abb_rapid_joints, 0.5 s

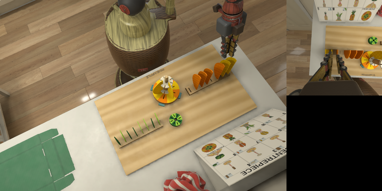R joints -52 -12 24 110 -10 44 35, 352 359 223, 24 11 -96, 40 -92 0, 13. Torso joints 138. Camera 780 29 1028, -34 -4 -94, 12 99 -8
MoveAbsJ [-52.1,-12.2,24.2,110.2,-10.1,44.5,35.0], vmax, fine, tool0;
g_MoveTo 13.0;
Set_torso [137.5];

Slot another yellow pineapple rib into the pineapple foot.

MoveAbsJ [-54.1,-8.7,28.9,110.9,-13.3,36.2,44.7], vmax, fine, tool0;
